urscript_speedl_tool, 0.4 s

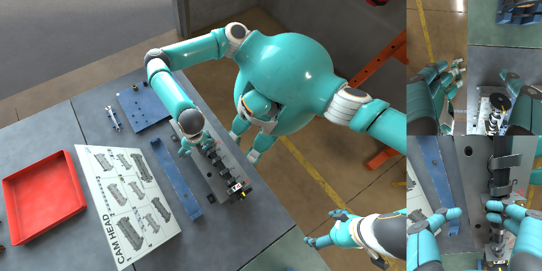R -35 675 240, 1 100 0, 88 -1 47, 39, tips 0 -29 130, 12 27 130, -12 28 130. L 339 594 -28, 1 100 0, -85 1 -53, 95, tips 0 57 145, 12 -56 146, -12 -55 147. Base. Camera 822, -1 91 41, 100 1 0

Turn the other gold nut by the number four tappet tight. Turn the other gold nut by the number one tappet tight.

speedl(in_tool([0.026, 0.004, 0.000, 0.00, 0.00, 0.93]), a=5) # right
rq_move(173) # right
set_thumb([0.000, 0.000, 0.000]) # right
set_index([0.000, 0.001, 0.002]) # right
set_middle([0.000, 0.000, 0.000]) # right
speedl(in_tool([0.000, 0.000, 0.000, 0.00, 0.00, 0.00]), a=5) # left
rq_move(62) # left
set_thumb([0.000, 0.000, 0.000]) # left
set_index([0.000, 0.000, 0.000]) # left
set_middle([0.000, 0.000, 0.000]) # left
set_base([0.000, 0.000, 0.000])
